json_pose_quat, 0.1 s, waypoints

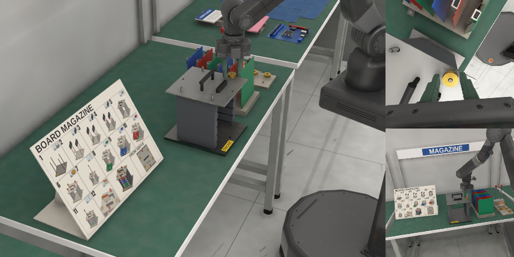R 378 375 1015, 0 0 -100, -67 -75 0, 37. Base. Camera -606 1737 1906, 54 -63 -55, -76 -65 0
{"arm": {"position": [0.378, 0.375, 1.015], "rotation": [0.002, -0.934, 0.356, -0.001], "gripper": 0.037}, "base": [0.000, 0.000, 0.000]}

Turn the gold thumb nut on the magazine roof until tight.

{"arm": {"rotation": [0.001, -1.000, 0.021, 0.000]}}
